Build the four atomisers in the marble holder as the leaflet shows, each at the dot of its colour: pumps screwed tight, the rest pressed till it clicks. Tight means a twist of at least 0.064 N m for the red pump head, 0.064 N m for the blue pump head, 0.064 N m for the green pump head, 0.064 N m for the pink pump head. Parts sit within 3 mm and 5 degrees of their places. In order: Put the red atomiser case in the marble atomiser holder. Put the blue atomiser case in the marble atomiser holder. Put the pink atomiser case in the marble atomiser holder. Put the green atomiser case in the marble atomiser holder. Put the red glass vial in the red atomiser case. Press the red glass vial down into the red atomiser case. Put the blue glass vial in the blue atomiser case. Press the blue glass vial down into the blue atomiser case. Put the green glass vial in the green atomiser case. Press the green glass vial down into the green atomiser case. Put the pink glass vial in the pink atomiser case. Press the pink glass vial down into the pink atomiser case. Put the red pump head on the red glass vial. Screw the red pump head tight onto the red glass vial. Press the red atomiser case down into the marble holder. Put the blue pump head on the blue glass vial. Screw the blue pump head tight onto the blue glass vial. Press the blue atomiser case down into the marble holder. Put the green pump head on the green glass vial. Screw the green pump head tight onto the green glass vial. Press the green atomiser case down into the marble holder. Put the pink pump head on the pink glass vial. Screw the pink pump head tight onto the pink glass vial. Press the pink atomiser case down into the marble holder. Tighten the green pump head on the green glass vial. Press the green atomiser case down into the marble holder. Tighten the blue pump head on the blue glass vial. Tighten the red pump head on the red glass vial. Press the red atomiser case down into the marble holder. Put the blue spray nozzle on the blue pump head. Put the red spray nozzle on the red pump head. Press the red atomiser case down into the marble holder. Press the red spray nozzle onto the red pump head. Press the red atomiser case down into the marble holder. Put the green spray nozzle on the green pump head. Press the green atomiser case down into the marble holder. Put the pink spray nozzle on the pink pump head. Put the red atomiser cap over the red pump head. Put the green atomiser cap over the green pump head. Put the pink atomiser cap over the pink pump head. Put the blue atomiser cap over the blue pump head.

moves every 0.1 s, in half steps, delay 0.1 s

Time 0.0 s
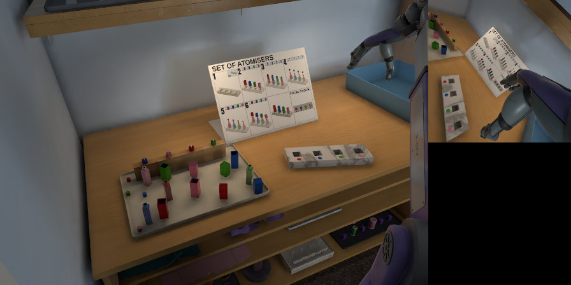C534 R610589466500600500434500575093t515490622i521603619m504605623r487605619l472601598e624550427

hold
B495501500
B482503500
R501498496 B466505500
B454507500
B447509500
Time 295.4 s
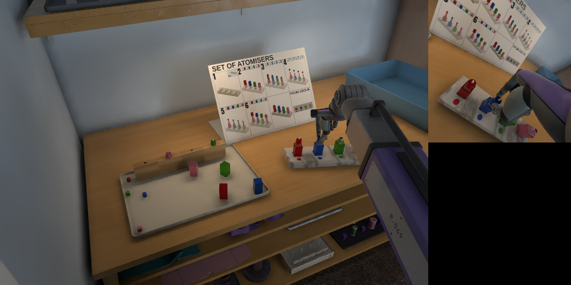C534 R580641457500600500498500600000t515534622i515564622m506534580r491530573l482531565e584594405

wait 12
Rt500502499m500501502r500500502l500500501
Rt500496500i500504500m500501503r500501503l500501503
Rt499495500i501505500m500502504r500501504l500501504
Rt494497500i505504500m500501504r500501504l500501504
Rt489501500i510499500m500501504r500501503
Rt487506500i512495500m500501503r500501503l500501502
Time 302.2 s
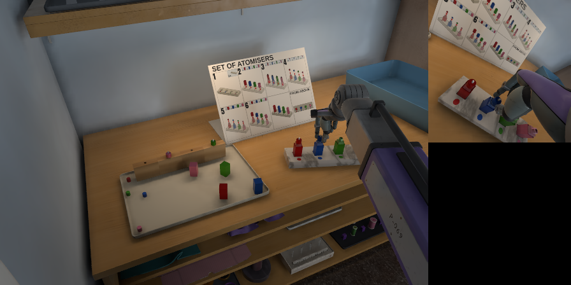C534 R580641457500600500498500600000t507536622i522560622m506539589r491533581l482534571e584594405

Rt508504498i496496499
hold
Rt503499500i498502500
Rt502496500i499505500
Rt501496500i499506500
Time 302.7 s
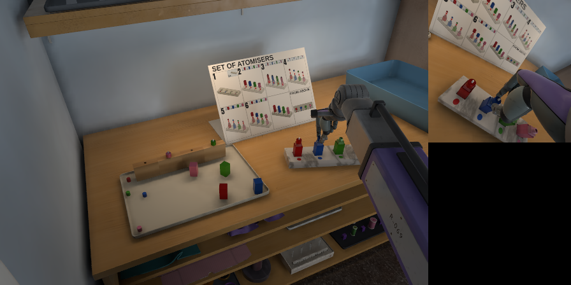C534 R580641457500600500498500600002t514534622i516563622m506538589r491533581l482534571e584594405

Rt496497500i503504500
Rt490501500i509500500
Rt486505500i513495500
Rt488507500i511493500
Rt495507500i505493500
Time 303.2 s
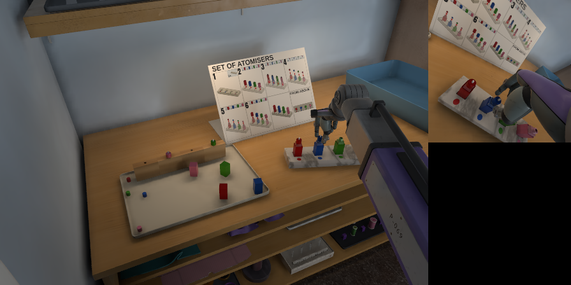C534 R580641457500600500498500600006t506532622i524567623m506538589r491533581l482534571e584594405

Rt502507499i499493499
Rt506508499i496493499
Rt506506499i496495499
Rt505505499
Rt505504499i497498500
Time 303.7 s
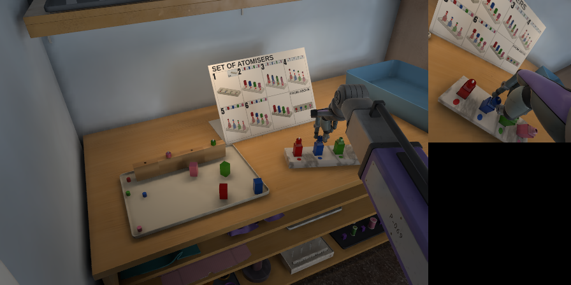C534 R580641457500600500498500600000t504538622i526558622m506539589r491533581l482534571e584594405

Rt506503499i496499500
Rt508503498i495499499
Rt509503498i495499499
Rt509504498i495498499
Rt508504498i495496499
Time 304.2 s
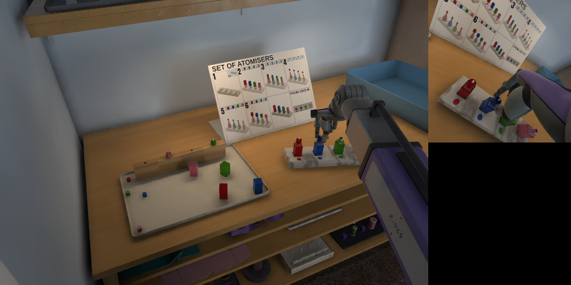C534 R580641457500600500498500600000t508536622i521561622m506539589r491533581l482534571e584594405

Rt507505498i497496499
Rt504499500i498501500
Rt502497500i499504500
Rt501495500i499505500
Rt498496500i501504500
